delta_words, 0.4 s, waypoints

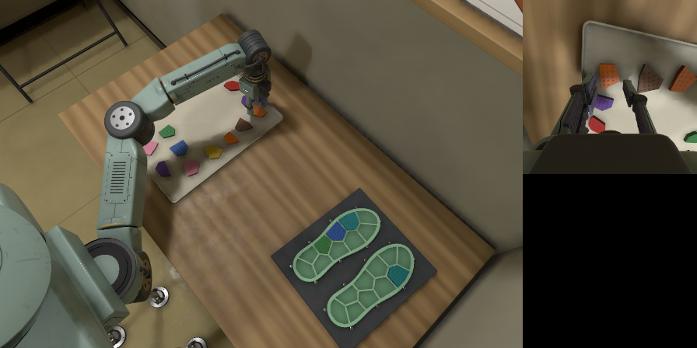R -19 924 646, 0 100 0, -61 0 -79, 44. Base. Camera 962, 0 91 40, 100 0 0

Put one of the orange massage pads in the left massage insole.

R down 10 tipaway 0 B500500500
